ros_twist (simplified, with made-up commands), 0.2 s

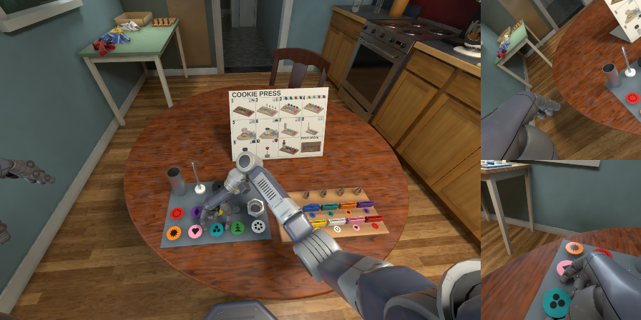R 386 52 785, -53 3 -85, 0 100 3, 35, tips 15 12 124, 15 81 125, 7 43 74, -10 40 66, -21 39 60. L 322 370 1082, 0 0 -100, -100 0 0, 96, tips 15 12 123, 21 -106 124, 4 -106 125, -13 -107 122, -28 -104 102. Base. Camera 112 -5 1391, 68 -6 -73, -8 -100 0

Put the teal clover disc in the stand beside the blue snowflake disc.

right_twist: {linear: {x: -0.001, y: -0.001, z: -0.045}, angular: {x: 0.00, y: 0.00, z: 0.00}}
right_gripper: {position: 0.035}
right_thumb: {thumb_x: 0.000, thumb_y: 0.000, thumb_z: 0.000}
right_index: {index_x: 0.000, index_y: 0.000, index_z: 0.000}
right_middle: {middle_x: 0.000, middle_y: 0.000, middle_z: 0.000}
right_ring: {ring_x: 0.000, ring_y: 0.000, ring_z: 0.000}
right_little: {little_x: 0.000, little_y: 0.000, little_z: 0.000}
left_twist: {linear: {x: 0.000, y: 0.000, z: 0.000}, angular: {x: 0.00, y: 0.00, z: 0.00}}
left_gripper: {position: 0.096}
left_thumb: {thumb_x: 0.000, thumb_y: 0.000, thumb_z: 0.000}
left_index: {index_x: 0.000, index_y: 0.000, index_z: 0.000}
left_middle: {middle_x: 0.000, middle_y: 0.000, middle_z: 0.000}
left_ring: {ring_x: 0.000, ring_y: 0.000, ring_z: 0.000}
left_little: {little_x: 0.000, little_y: 0.000, little_z: 0.000}
cmd_vel: {linear: {x: 0.000, y: 0.000}, angular: {z: 0.00}}
